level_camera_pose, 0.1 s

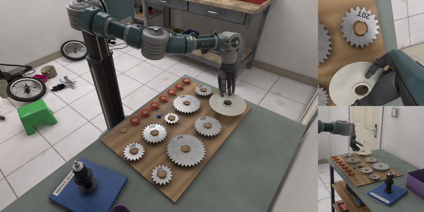R 269 584 719, -2 61 -79, 10 79 61, 66, tips 27 -13 123, 21 58 125, 4 76 126, -12 58 121, -28 63 109. Base. Camera 653, -2 67 74, 100 4 0
R567646430498561421510579561066t500500500i500500500m500500500r500500500l500500500 B500500500

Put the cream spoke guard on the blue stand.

R567643430499557418511582556062i500504501m500491497r500504501
